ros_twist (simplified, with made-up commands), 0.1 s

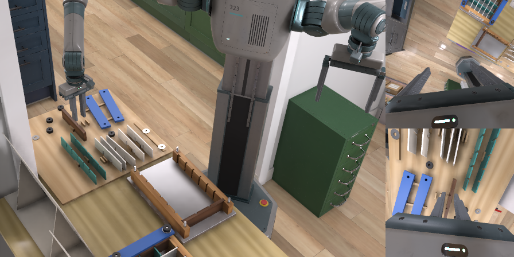R 371 -589 966, 0 1 -100, 87 -50 0, 27. L 576 357 1454, 0 0 -100, 0 -100 0, 128. Base. Camera 1837 224 2320, -74 -17 -65, -28 96 7

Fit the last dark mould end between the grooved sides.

right_twist: {linear: {x: -0.023, y: -0.044, z: -0.060}, angular: {x: 0.02, y: 0.02, z: -0.06}}
right_gripper: {position: 0.027}
left_twist: {linear: {x: 0.000, y: 0.000, z: 0.000}, angular: {x: 0.00, y: 0.00, z: 0.00}}
left_gripper: {position: 0.128}
cmd_vel: {linear: {x: 0.000, y: 0.000}, angular: {z: 0.00}}
